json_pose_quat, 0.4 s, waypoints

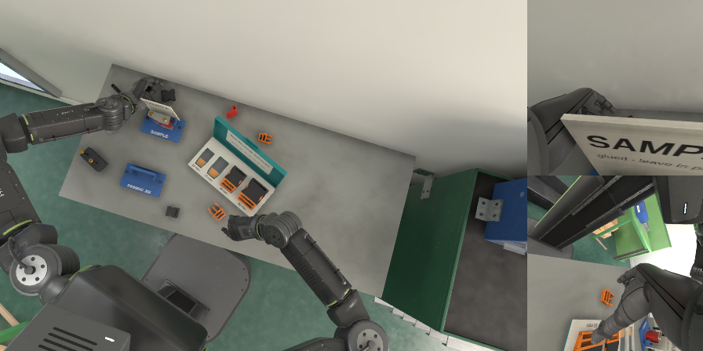R 357 -45 925, 22 31 -92, -82 57 0, 59, tips 12 -10 103, 12 88 104, 5 36 62, -9 34 54, -18 34 49. L 553 386 877, 40 -44 -81, -74 -67 0, 37, tips 13 -5 105, 12 -73 106, 5 -37 63, -8 -34 55, -18 -33 50. Base. Camera 370 -91 1911, 14 7 -99, 56 -83 2
{"right": {"position": [0.357, -0.045, 0.925], "rotation": [0.173, -0.457, 0.868, 0.090], "gripper": 0.059, "thumb": [0.012, -0.010, 0.103], "index": [0.012, 0.088, 0.104], "middle": [0.005, 0.036, 0.062], "ring": [-0.009, 0.034, 0.054], "little": [-0.018, 0.034, 0.049]}, "left": {"position": [0.553, 0.386, 0.877], "rotation": [0.125, 0.870, -0.385, 0.282], "gripper": 0.037, "thumb": [0.013, -0.005, 0.105], "index": [0.012, -0.073, 0.106], "middle": [0.005, -0.037, 0.063], "ring": [-0.008, -0.034, 0.055], "little": [-0.018, -0.033, 0.050]}, "base": [0.000, 0.000, 0.000]}

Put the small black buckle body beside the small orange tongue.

{"right": {"position": [0.358, -0.048, 0.927], "rotation": [0.168, -0.449, 0.873, 0.085], "thumb": [0.012, -0.010, 0.104], "ring": [-0.009, 0.034, 0.055], "little": [-0.018, 0.033, 0.050]}, "left": {"position": [0.553, 0.385, 0.873], "gripper": 0.035, "thumb": [0.013, -0.008, 0.105], "index": [0.012, -0.071, 0.106]}}
